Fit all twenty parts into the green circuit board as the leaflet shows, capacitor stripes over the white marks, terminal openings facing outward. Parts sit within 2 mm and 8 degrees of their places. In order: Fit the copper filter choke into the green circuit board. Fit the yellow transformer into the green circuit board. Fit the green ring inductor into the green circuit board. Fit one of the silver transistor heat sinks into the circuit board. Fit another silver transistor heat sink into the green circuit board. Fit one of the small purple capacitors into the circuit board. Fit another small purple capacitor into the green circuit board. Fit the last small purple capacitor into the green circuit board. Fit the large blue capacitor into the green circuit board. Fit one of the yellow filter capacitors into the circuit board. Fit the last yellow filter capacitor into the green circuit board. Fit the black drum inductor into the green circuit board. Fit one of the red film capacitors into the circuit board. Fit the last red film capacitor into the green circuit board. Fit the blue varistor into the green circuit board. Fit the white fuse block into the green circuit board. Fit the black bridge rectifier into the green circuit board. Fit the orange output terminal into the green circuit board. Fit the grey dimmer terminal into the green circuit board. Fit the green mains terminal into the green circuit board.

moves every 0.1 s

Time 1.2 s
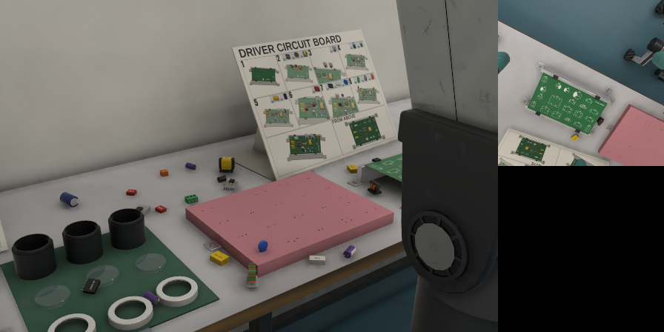C522 R620531479500600500415500447175t500404700i583548700m417548700e672462403

R500499498
hold
hold
R499498499
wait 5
R499499498
R499501498t500506500i495497500m505497500
R499503498t500512500i490494500m510494500
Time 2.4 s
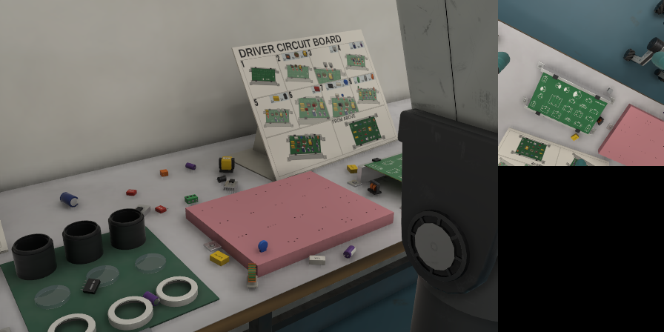C522 R620531480500600500415500447175t500404700i583548700m417548700e672462403

R500503498t500512500i490494500m510494500
Rt500511500i491495500m509495500
Rt500511500i490495500m510495500
Rt500511500i490495500m510495500
Rt500511500i491495500m509495500
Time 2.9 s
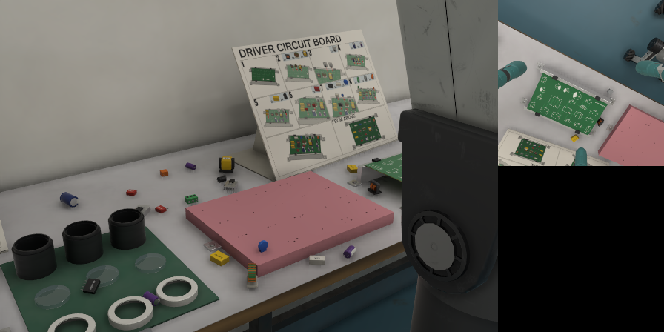C522 R620532479500600500415500447137t500426700i565538700m435538700e672462403

Rt500511500i491494500m509494500
Rt500511500i491494500m509494500
R499498498t500511500i490494500m510494500
R499497497t500511500i490494500m510494500
Rt500511500i490494500m510494500
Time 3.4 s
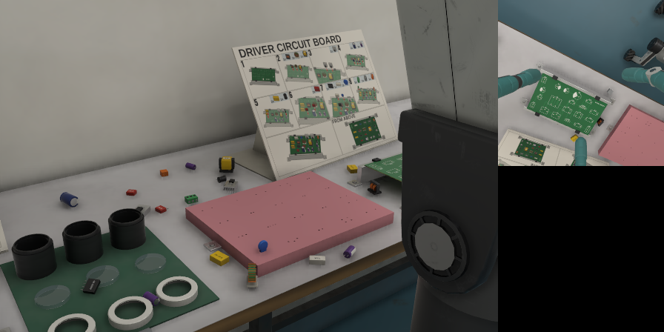C522 R620532479500600500415500447102t500443700i550529700m450529700e672462403

Rt500511500i490494500m510494500
R499498498t500512500i490494500m510494500
Rt500512500i490494500m510494500
Rt500512500i489494500m511494500
Rt500512500i489494500m511494500
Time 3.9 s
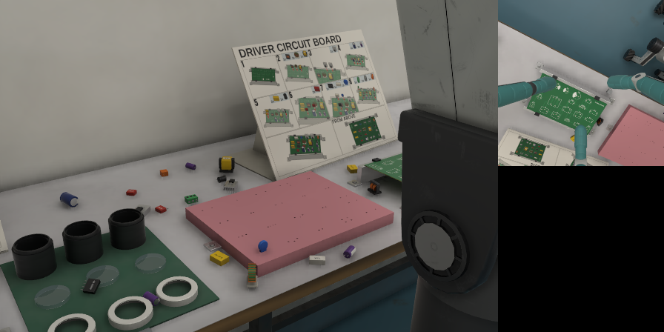C522 R620531479500600500415500447065t500462700i534520700m466520700e672462403

Rt500506500i490495500m510495500
Rt500505500i495497500m505497500
Rt500505499i495497499m505497499
Rt500502500i499499500m501499500 B499499503
B497497512
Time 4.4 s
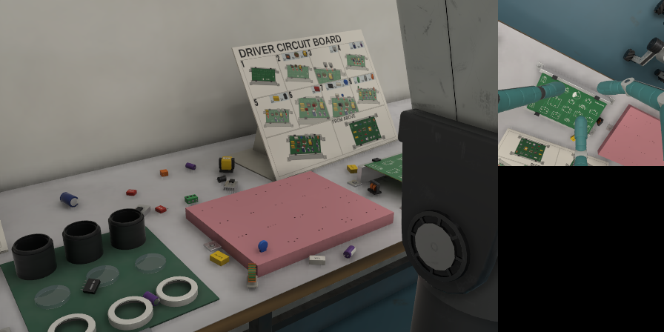C522 R620531479500600500415500447043t500473699i524514699m476514699e672462403

Rt500499500 B493492527
B489488541
B486484553
B484481562
B482479569
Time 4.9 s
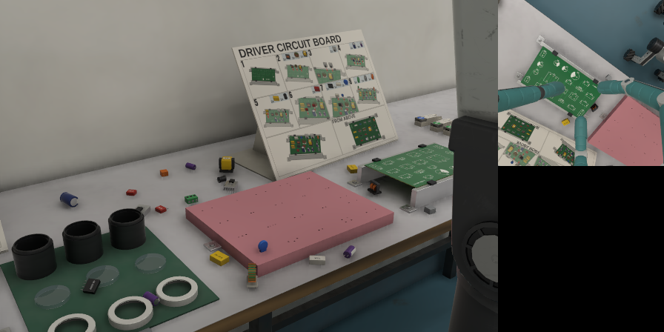C522 R606531487500600500424500435044t500472699i525514700m475514700e668462422

B482479572
B483480571
B484481566
B485483559
B487486549
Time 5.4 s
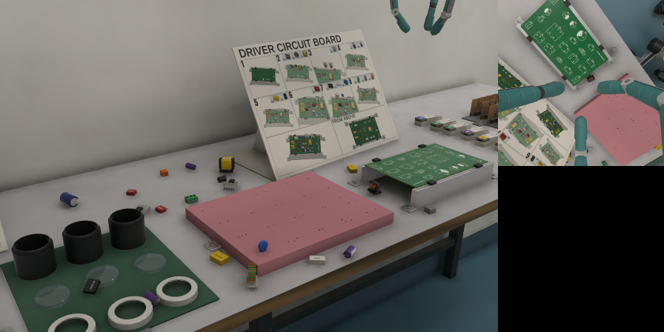C522 R577532498500600500445500417044t500472699i525514700m475514700e655462449

B491490536
B495494521
hold
hold
hold
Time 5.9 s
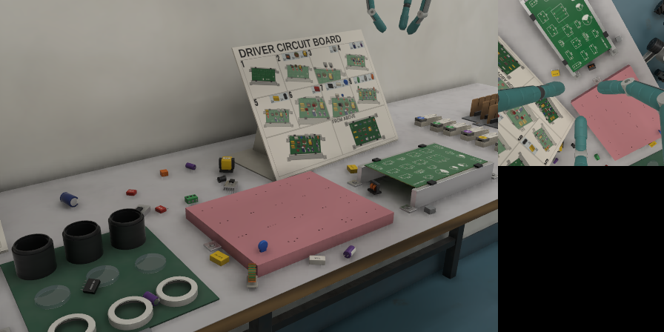C522 R568531499500600500451500413044t500472699i525514700m475514700e650462457

hold
hold
hold
hold
R501503499e501499499
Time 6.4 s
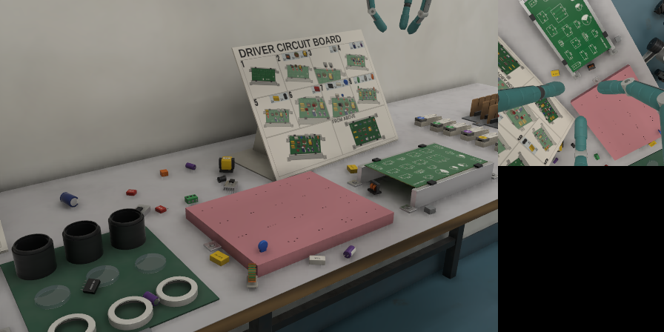C522 R568531499500600500451500413044t500472699i525514700m475514700e650462456

R500510498e500500499
R500518498e500503498
R500525498e499508498
R500529499e499513498
R500530499e499516499
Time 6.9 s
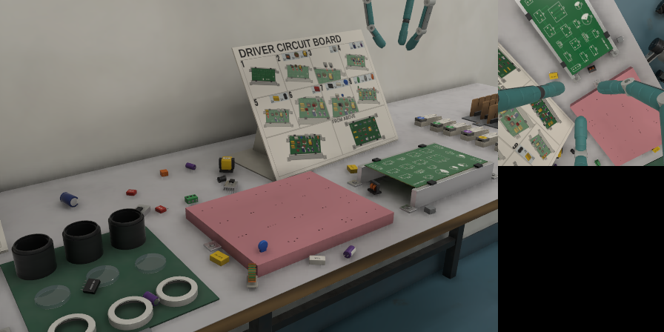C522 R569540499500600500451500413044t500472699i525514700m475514700e650464456

R500525499e499516499
R500523498e499517499
R500524498e499517499
R500523498e499517499
R500523498e498516499
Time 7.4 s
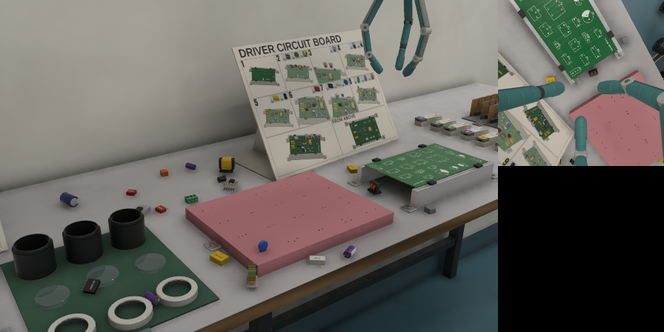C522 R568551499500600500451500413044t500472699i525514700m475514700e650472456

R500524498e498517499
R500525498e498517499
R500523499e498516499
R500521499e497514499
R500520498e497512498
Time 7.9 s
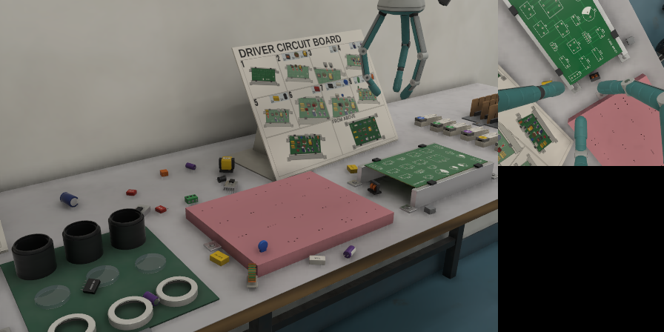C522 R568562499500600500451500413044t500472699i525514700m475514700e649478455

R500517498e497512497
R501511498e498506497
Re498501498
R500499498
hold
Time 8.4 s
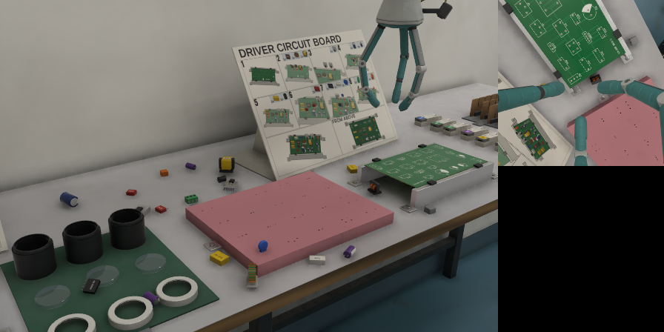C522 R568567499500600500451500413044t500472699i525514700m475514700e648481454

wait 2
R500499499
R500499500501500501500
R498500502502500502500
R496501504503500503500
R492502506505500504500
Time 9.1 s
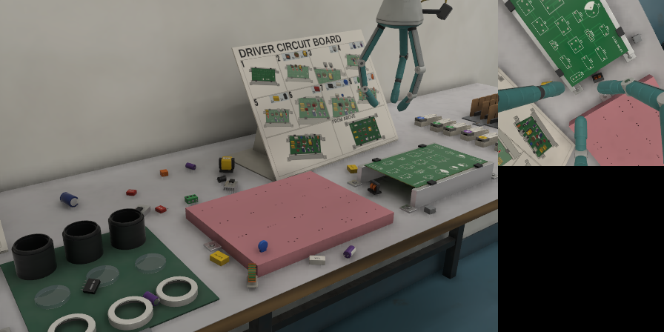C522 R568568500498600502451501413044t500472699i525514700m475514700e648480453

R490502509506500505500
R488502511508500507500
R485501512509499509500
R482500513510498511500
R480499513511498512500
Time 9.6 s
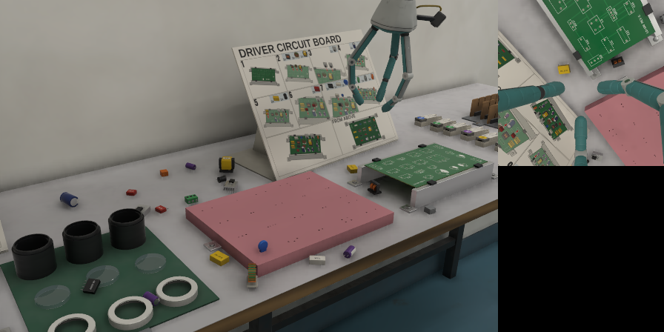C522 R561569506487598513451505413044t500472699i525514700m475514700e649480452

R477497513512497514500
R474495511513496515500e506493492
R471492507513494517500e506494492
R469489503513492518500e507493491
R466486497512490520500e509495490
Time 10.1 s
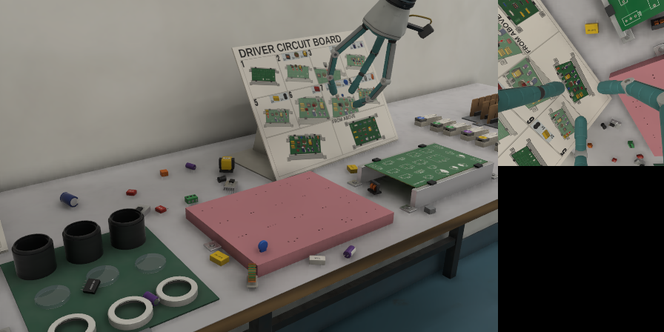C522 R548566512465589528456511411044t500472699i525514700m475514700e652477449

R464483490511488521500e509495489
R463480482510487522500e509496489
R462476472509485523500e509495488
R463473461507482524500e510495487
R466474451505479524500e509495488
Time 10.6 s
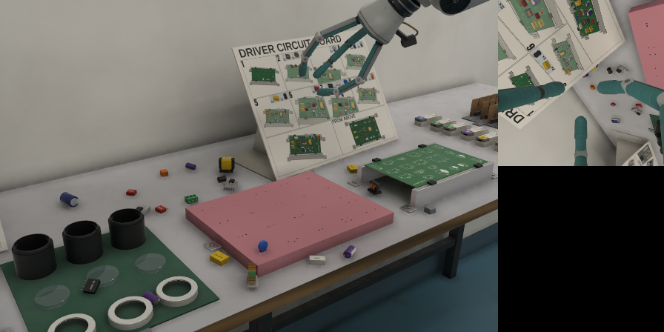C522 R530556504433568529471512405044t500472699i525514700m475514700e656476444

R473487446504477521500e504497494
R484510446503475515500e498499502
R492526448504474509500
R494518459508473507500e493506511
R490493474515474508500e497510508
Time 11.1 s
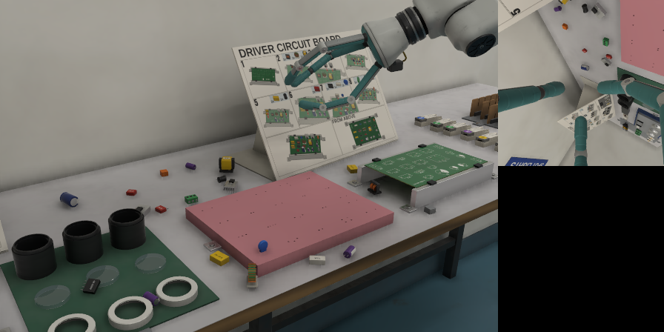C522 R521557481413550505504516401044t500472699i525514700m475514700e657477444

R487474484521475508500e500511505
R489469487524476506500e502513503
R493473488525476504500e504514502
R498481487525476502500e503516503
R501487484525475500500e502518504
